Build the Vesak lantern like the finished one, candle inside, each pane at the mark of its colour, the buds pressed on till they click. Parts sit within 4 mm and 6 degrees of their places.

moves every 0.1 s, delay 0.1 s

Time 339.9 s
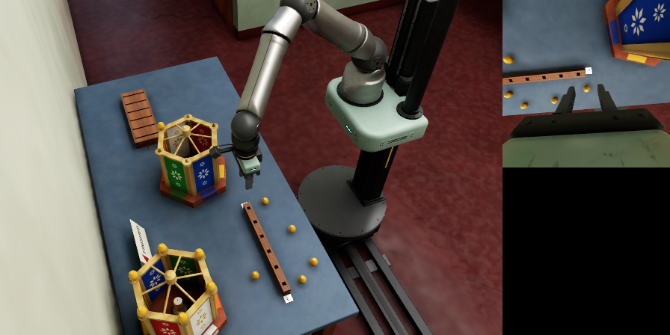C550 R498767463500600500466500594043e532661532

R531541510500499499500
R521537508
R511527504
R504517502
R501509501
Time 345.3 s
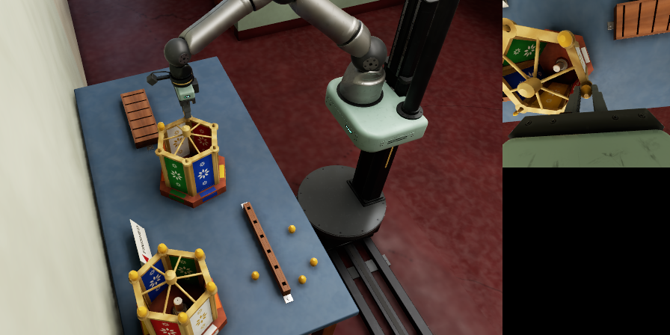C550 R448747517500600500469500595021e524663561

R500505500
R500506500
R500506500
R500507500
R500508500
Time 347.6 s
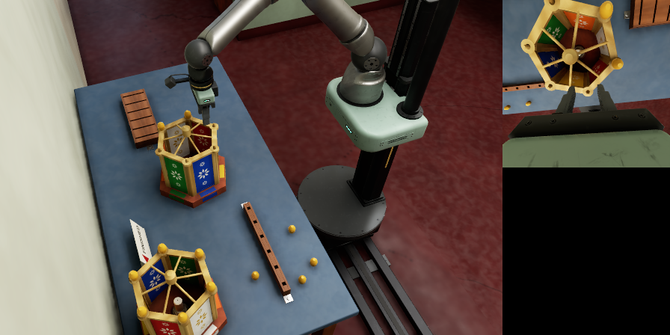C550 R466739502497600500468499595042e533653558

R546518460499499502500
R545520460499500502500e510495483
R545521460499500502500
R544522460499499503500
R544523460498499503500
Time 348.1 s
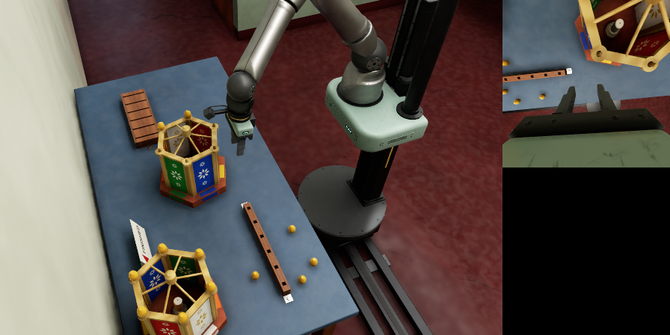C550 R494751477492600498467499594042e541648544

R543525460498499502500
R542527461499499502500
R541528461499499503500e505510466
R540530462499499503500e505513464
R539533463499500502500e507516461
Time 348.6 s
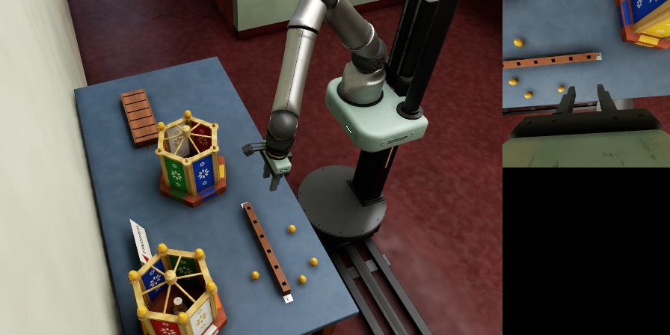C550 R517767455487599495465500594042e545652526

R537535465499500502500e509518460
R530535472499499502500e508519463
R522534479499499502500e506519469
R513527488
R506517495
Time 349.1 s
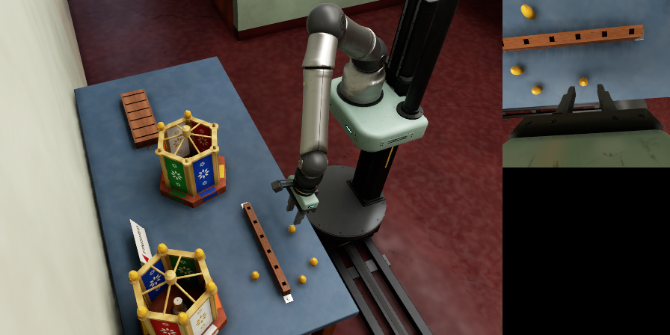C550 R532785441484599495464499593042e548663508

R502507499
R501502500
hold
hold
hold
R498507500
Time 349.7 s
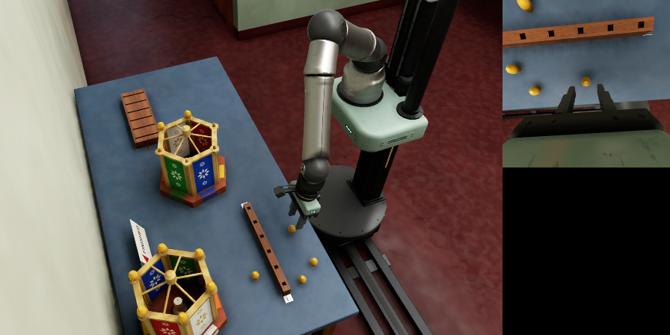C550 R532787441484598494464500593042e548663507

R497515499
R496520498
R496521498
R497518499
R498513499
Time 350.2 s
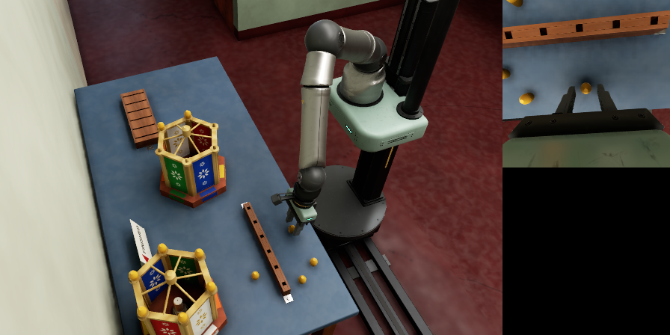C550 R530796441484599494465500594042e547669503

hold
hold
R500500501500500500460
R500501501500500500460
R500500500500501500469
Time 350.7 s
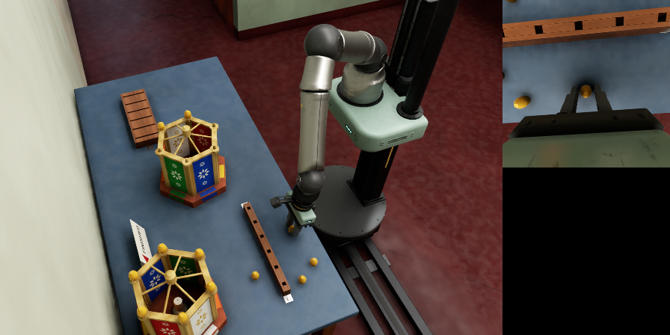C550 R530798440484599494464500593021e546671501

hold
hold
hold
R499492500
R498482500
R493467500
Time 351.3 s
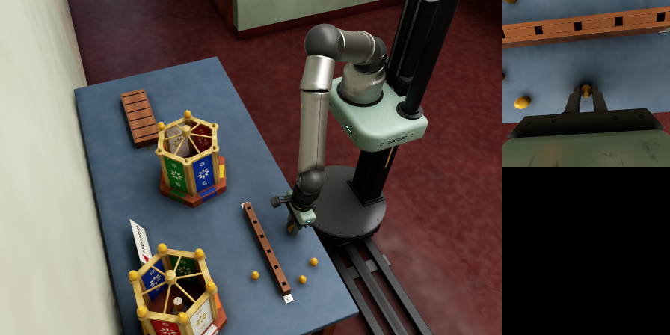C550 R530797440484599494465500594021e547670502

R485455500
R473451502e491482528
R463453503e488487528
R455458505e487492525
R452463508500501500500e486496522
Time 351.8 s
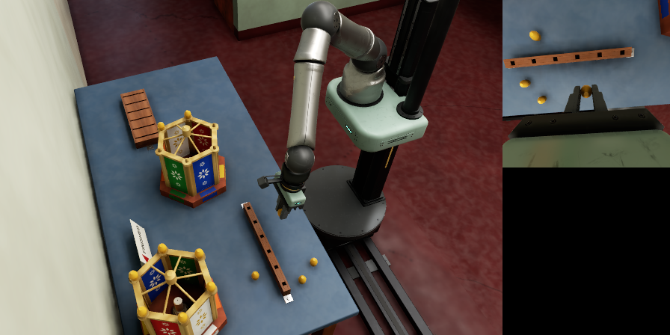C550 R516771441484599494465500594021e543660517

R448468511
R446470513
R446473515
R447476518500501500500
R446478520
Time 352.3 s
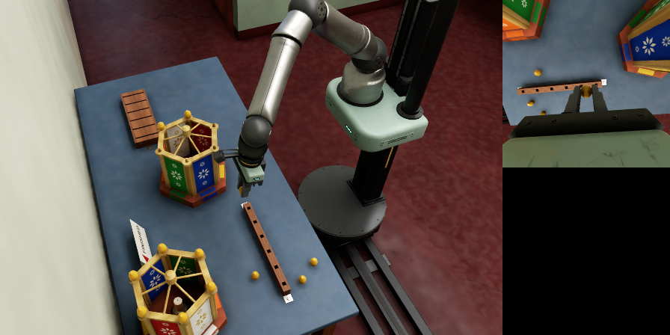C550 R490755448484599494466500594021e536661525

R446478522
R446480525500501501500
R446482527e481516512
R447484528
R448486530
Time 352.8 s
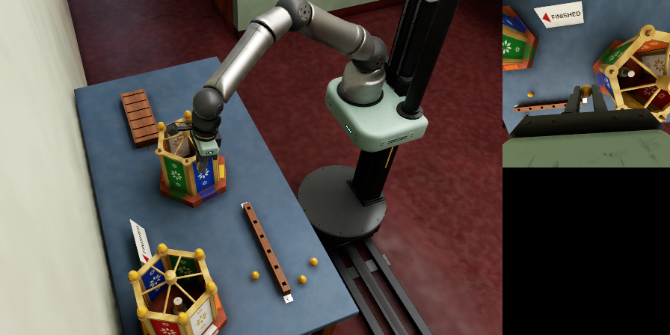C550 R457743463484599494468500595021e524670533

R450489531
R453494532500501500500
R462502527
R473510520
R486514511
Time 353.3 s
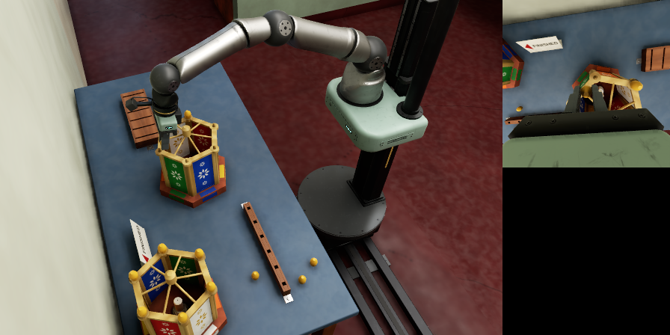C550 R434739478484599494468500595021e517681534

R495513504
R499507501
R500503500
hold
hold
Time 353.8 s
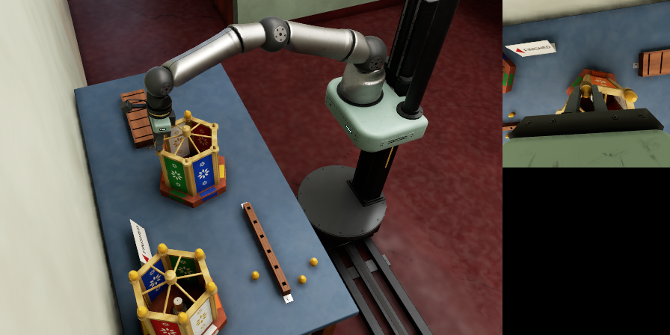C550 R430745481484599495468500595021e515685534

hold
R500501500
R500503500
R500505500
R500505500
R500505500
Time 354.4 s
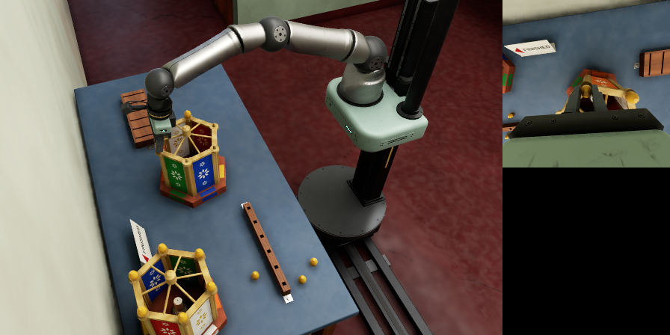C550 R430746481484599495468500595021e515685534

R500506500
R500506500
R500505500
R500505499
R501507499
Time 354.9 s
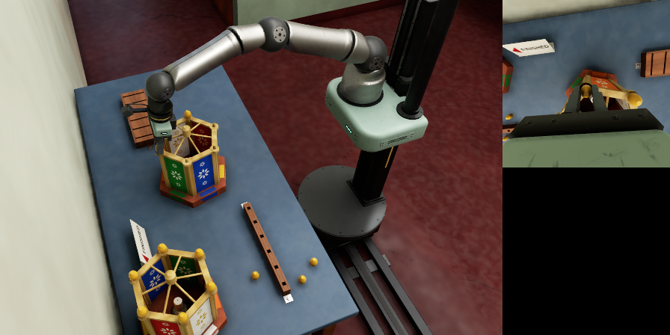C550 R430748481483598494468500595021e514685535

R501508500500500500500
hold
hold
hold
R500504499
R500501499500500499513
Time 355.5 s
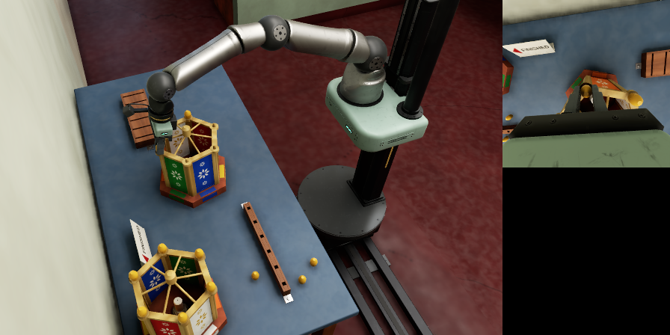C550 R430749481483598494468500595021e515685535

hold
hold
hold
R500500500
hold
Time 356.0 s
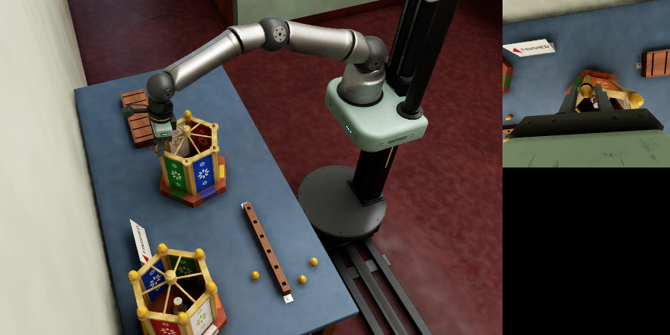C550 R430749481483598494468500595034e514685535

hold
R500500500
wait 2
R500492500
R501483500
R502476498
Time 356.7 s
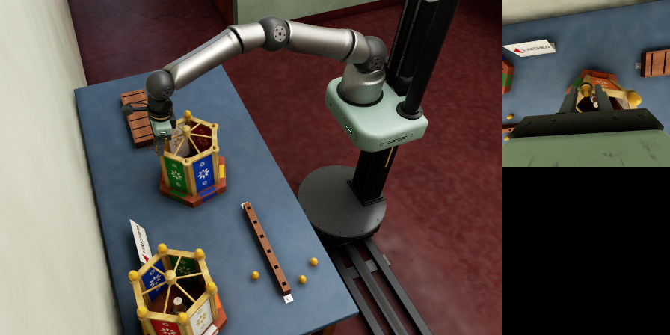C550 R430745481484598494469501595034e515684535

R506474494500500500508
R517482484
R529494473e511482497
R538505464501499500500e513482494
R542512460e514485489
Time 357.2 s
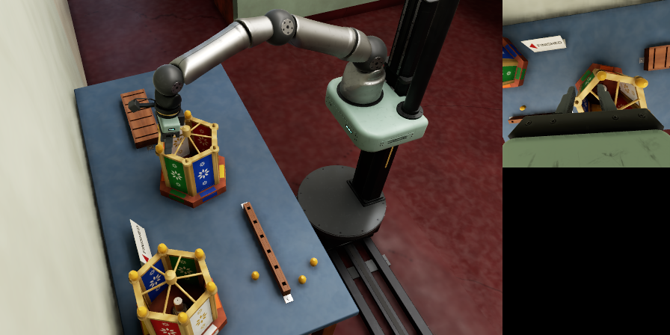C550 R440738472483598494468500595042e519678533

R543517458
R542519458
R542521458499499500500
R541521457
R540522458
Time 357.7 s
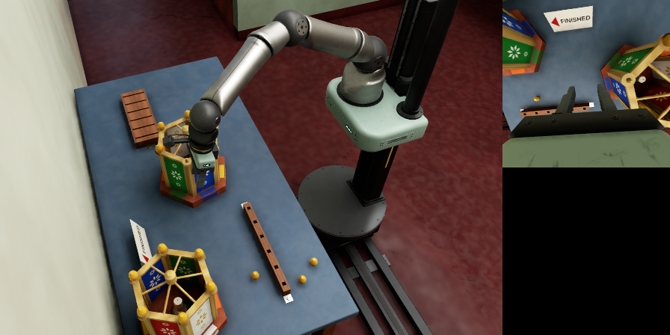C550 R465749446483598494467500594042e527673521

R539524457
R538525458500499500500
R538526457e510520471
R537527458500499500500
R535529459
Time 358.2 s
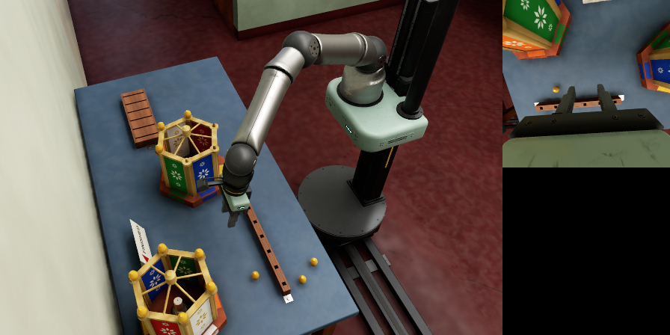C550 R485762424483598494466500594042e533680508

R534533459
R532536462500499500500
R525536469
R517533478
R509526488
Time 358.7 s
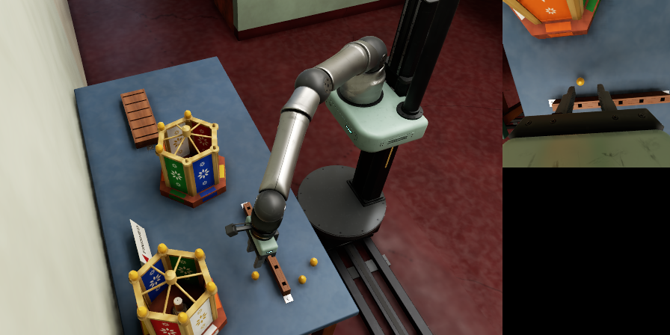C550 R501781404484598494465499594042e541697490

R504517495
R501508499
hold
hold
hold
hold
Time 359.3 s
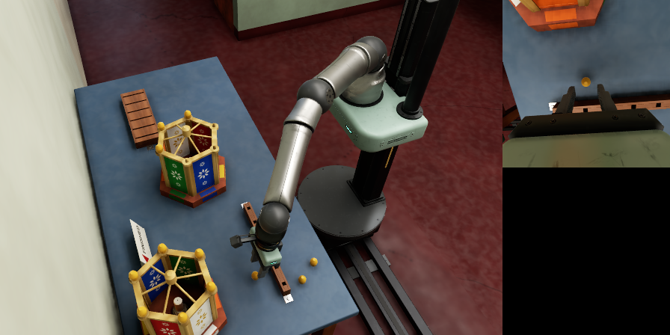C550 R503787402483598494465500594042e543703487

R499506500
R498513499
R497520498
R496522498
R497519499
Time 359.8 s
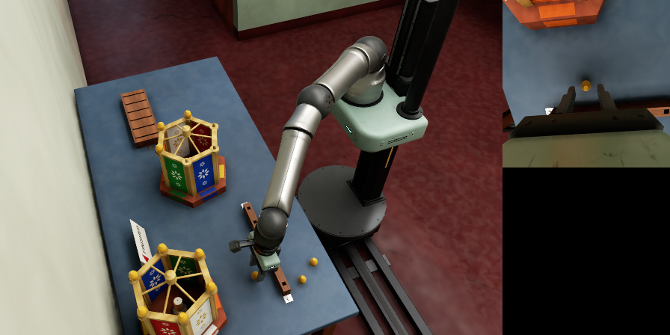C550 R502794402484598494465500594042e543708486

R498512499
R500505499
R500502500
hold
R500500500500500500460
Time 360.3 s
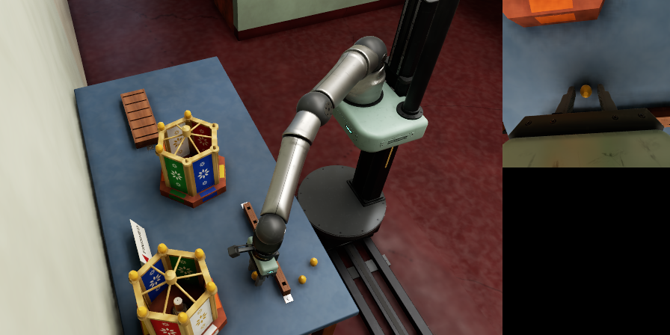C550 R501798401483598494465500594042e543713485

R500500500500500500460
R500500500500500500472
hold
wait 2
R500490501
R500480505
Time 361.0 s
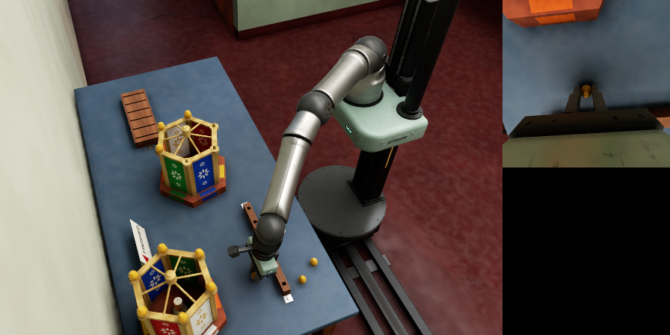C550 R501798402483598494465500594021e543713485

R500467518
R498459532e483441531
R496456545
R494461552500501499500
R492465556
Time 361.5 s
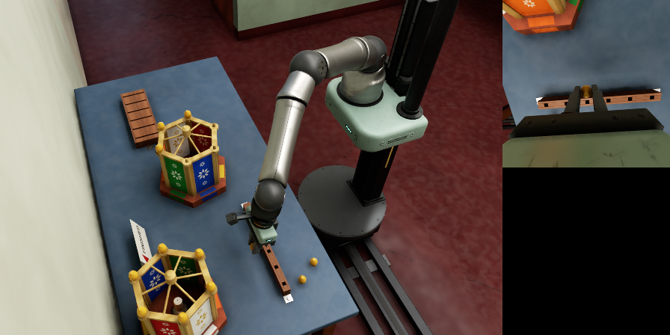C550 R499776420483598493465500594021e537681502

R490467558
R488469559
R486471560
R484472560501501499500e502468547
R482473559e504472546
